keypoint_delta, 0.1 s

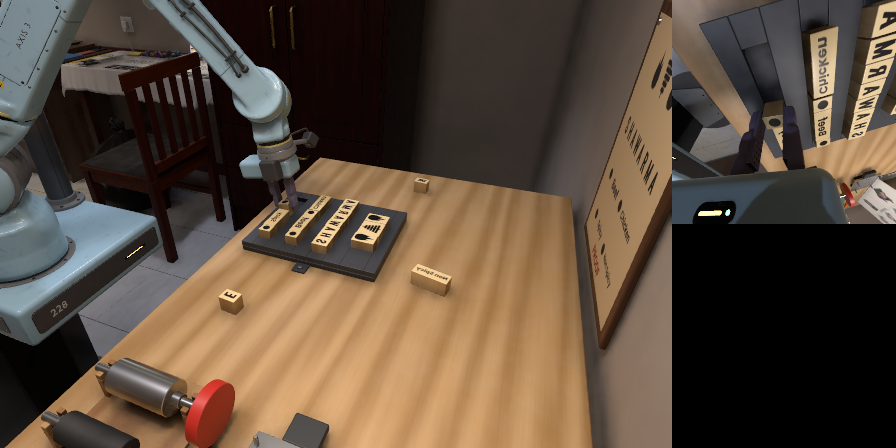R -90 400 717, 18 98 -6, 91 -19 -38, 21. Base. Camera 449, -1 54 84, 100 1 0

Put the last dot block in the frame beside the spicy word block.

R510505494489498505476506511 B500500500
